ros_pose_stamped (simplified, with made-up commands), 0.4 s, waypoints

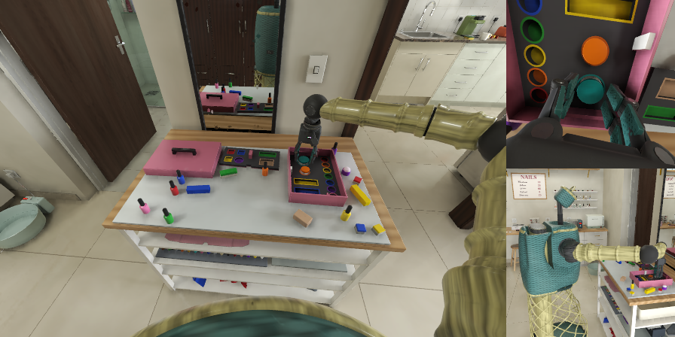R 784 -316 59, 0 0 -100, 39 92 0, 52. Base. Head -7 43. Camera 133 -11 617, 73 -9 -68, -12 -99 0
pose: {position: {x: 0.7843, y: -0.3158, z: 0.0589}, orientation: {x: -0.199, y: -0.980, z: 0.001, w: 0.002}}
gripper: {position: 0.0523}
base: {forward: 0.0000, left: 0.0000, turn_left: 0.000}
head: {pan: -0.119, tilt: 0.745}

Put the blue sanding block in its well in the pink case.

pose: {position: {x: 0.7745, y: -0.2719, z: 0.1043}, orientation: {x: -0.256, y: -0.967, z: 0.000, w: 0.001}}
gripper: {position: 0.0483}
